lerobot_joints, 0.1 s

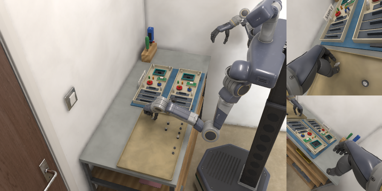R joints 89 47 -36 105 89 -108 -31, 353 -386 232, 11 22 -97, 84 50 21, 66, tips 14 6 125, 21 87 126, 4 87 125, -12 88 122, -28 89 109. L joints 51 25 -37 90 41 -81 -41, 506 284 26, 2 0 -100, -85 53 -1, 11, tips 15 -29 124, 15 -65 126, 6 -43 74, -10 -40 66, -22 -39 60. Torso joints 589. Base. Camera -84 1281 1228, 41 -63 -66, -86 -51 -5
{"right_j1.pos": 89.0, "right_j2.pos": 47.0, "right_j3.pos": -36.2, "right_j4.pos": 105.0, "right_j5.pos": 88.8, "right_j6.pos": -107.6, "right_j7.pos": -30.6, "right_grip.pos": 69, "right_thumb_x.pos": 14.4, "right_thumb_y.pos": 6.4, "right_thumb_z.pos": 124.7, "right_index_x.pos": 21.0, "right_index_y.pos": 87.3, "right_index_z.pos": 125.6, "right_middle_x.pos": 4.0, "right_middle_y.pos": 87.3, "right_middle_z.pos": 125.1, "right_ring_x.pos": -12.4, "right_ring_y.pos": 87.9, "right_ring_z.pos": 121.7, "right_little_x.pos": -27.9, "right_little_y.pos": 89.4, "right_little_z.pos": 109.2, "left_j1.pos": 51.3, "left_j2.pos": 25.2, "left_j3.pos": -36.9, "left_j4.pos": 90.0, "left_j5.pos": 40.7, "left_j6.pos": -81.1, "left_j7.pos": -41.3, "left_grip.pos": 11, "left_thumb_x.pos": 15.1, "left_thumb_y.pos": -28.6, "left_thumb_z.pos": 124.3, "left_index_x.pos": 14.9, "left_index_y.pos": -65.3, "left_index_z.pos": 125.8, "left_middle_x.pos": 6.1, "left_middle_y.pos": -43.4, "left_middle_z.pos": 73.8, "left_ring_x.pos": -9.7, "left_ring_y.pos": -40.4, "left_ring_z.pos": 66.0, "left_little_x.pos": -21.7, "left_little_y.pos": -38.6, "left_little_z.pos": 59.7, "t1.pos": 589.2, "forward.pos": 0.0, "left.pos": 0.0, "turn_left.pos": 0.0}

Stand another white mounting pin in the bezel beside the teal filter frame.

{"right_j1.pos": 89.0, "right_j2.pos": 47.0, "right_j3.pos": -36.2, "right_j4.pos": 105.0, "right_j5.pos": 88.8, "right_j6.pos": -107.6, "right_j7.pos": -30.6, "right_grip.pos": 69, "right_thumb_x.pos": 14.5, "right_thumb_y.pos": 6.1, "right_thumb_z.pos": 124.7, "right_index_x.pos": 21.0, "right_index_y.pos": 87.2, "right_index_z.pos": 125.7, "right_middle_x.pos": 4.1, "right_middle_y.pos": 87.1, "right_middle_z.pos": 125.3, "right_ring_x.pos": -12.5, "right_ring_y.pos": 88.6, "right_ring_z.pos": 121.7, "right_little_x.pos": -27.2, "right_little_y.pos": 90.3, "right_little_z.pos": 108.7, "left_j1.pos": 52.2, "left_j2.pos": 20.9, "left_j3.pos": -39.2, "left_j4.pos": 95.7, "left_j5.pos": 33.3, "left_j6.pos": -77.5, "left_j7.pos": -43.9, "left_grip.pos": 11, "left_thumb_x.pos": 14.9, "left_thumb_y.pos": -28.4, "left_thumb_z.pos": 124.4, "left_index_x.pos": 14.9, "left_index_y.pos": -65.8, "left_index_z.pos": 125.7, "left_middle_x.pos": 6.0, "left_middle_y.pos": -43.4, "left_middle_z.pos": 73.7, "left_ring_x.pos": -9.7, "left_ring_y.pos": -40.3, "left_ring_z.pos": 65.7, "left_little_x.pos": -21.4, "left_little_y.pos": -38.8, "left_little_z.pos": 59.4, "t1.pos": 589.2, "forward.pos": 0.0, "left.pos": 0.1, "turn_left.pos": 0.0}
